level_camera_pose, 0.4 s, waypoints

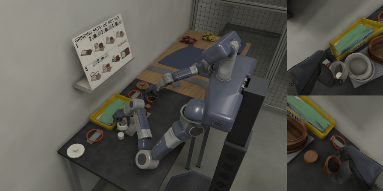R 67 1138 1378, 0 100 0, -86 0 50, 63, tips 14 9 124, 24 87 125, 7 88 125, -10 43 56, -22 42 51. L -124 1064 1054, 0 100 0, 87 0 -49, 63, tips 15 -7 125, 24 -84 125, 6 -85 125, -10 -42 56, -22 -42 51. Base. Camera 1170, 0 63 78, 100 -1 0
R517784594500600500414500550063t500500500i500500500m500500500r500500500l500500500 L469766514500600500587500451063t500500500i500500500m500500500r500500500l500500500 B500500500

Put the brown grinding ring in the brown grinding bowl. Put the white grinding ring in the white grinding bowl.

R517784594500600501413499550049t504536493i498480498m500482497l501499501 L473766521499600501587501451048t502465494i499518498m500518496l501500500
